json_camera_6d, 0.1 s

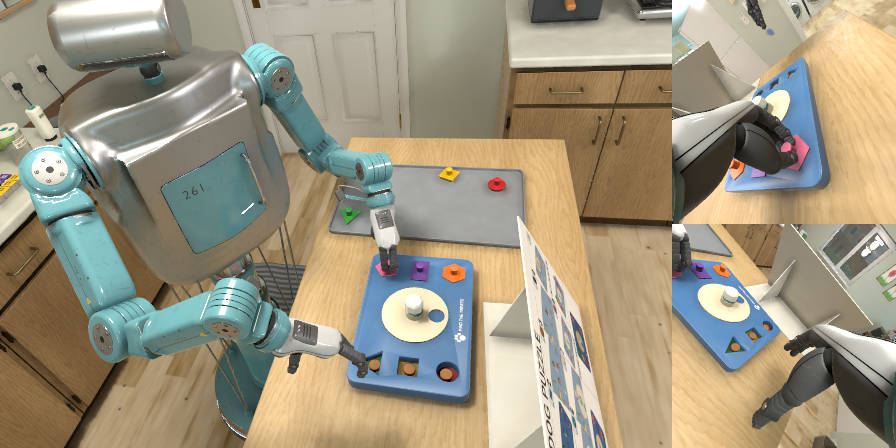R -17 243 805, 14 72 68, 99 -7 -13, 96, tips 15 -12 123, 21 106 124, 4 106 125. L 118 90 1102, 15 75 64, -20 -61 76, 7, tips 16 -36 124, 24 -57 125, 7 -58 125. Base. Camera 883, -14 -72 -68
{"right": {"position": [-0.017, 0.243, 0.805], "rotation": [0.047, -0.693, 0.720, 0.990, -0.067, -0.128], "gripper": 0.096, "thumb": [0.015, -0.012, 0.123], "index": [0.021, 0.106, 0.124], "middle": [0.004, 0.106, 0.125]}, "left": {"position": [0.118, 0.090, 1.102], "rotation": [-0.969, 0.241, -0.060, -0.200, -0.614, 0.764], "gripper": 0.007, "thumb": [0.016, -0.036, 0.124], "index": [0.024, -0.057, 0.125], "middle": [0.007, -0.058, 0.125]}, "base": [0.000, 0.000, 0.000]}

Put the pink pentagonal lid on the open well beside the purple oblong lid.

{"right": {"position": [-0.017, 0.243, 0.805], "rotation": [0.046, -0.693, 0.720, 0.990, -0.067, -0.128], "gripper": 0.096, "thumb": [0.015, -0.012, 0.123], "index": [0.021, 0.106, 0.124], "middle": [0.004, 0.106, 0.125]}, "left": {"position": [0.118, 0.090, 1.102], "rotation": [-0.969, 0.241, -0.060, -0.200, -0.614, 0.764], "gripper": 0.000, "thumb": [0.016, -0.037, 0.124], "index": [0.024, -0.056, 0.125], "middle": [0.007, -0.057, 0.125]}, "base": [0.000, 0.000, 0.000]}
